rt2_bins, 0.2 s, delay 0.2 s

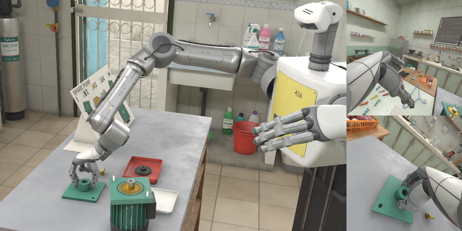R 741 -224 32, 0 0 -100, 84 -54 0, 36, tips 14 24 134, 26 77 135, 6 76 135, -11 43 70. L 434 415 489, 53 -58 -62, -84 -43 -32, 104, tips 9 10 133, 25 -112 135, 7 -113 135, -11 -113 131. Base. Camera 855 1054 818, -29 -88 -38, -96 29 6

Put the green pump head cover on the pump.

0 127 129 141 128 127 129 208 129 131 127 128 126 128 128 126 128 128 128 126 128 128 128 128 128 128 0 128 128 128 128 128 128 128 128 128 128 128 128 128 128 128
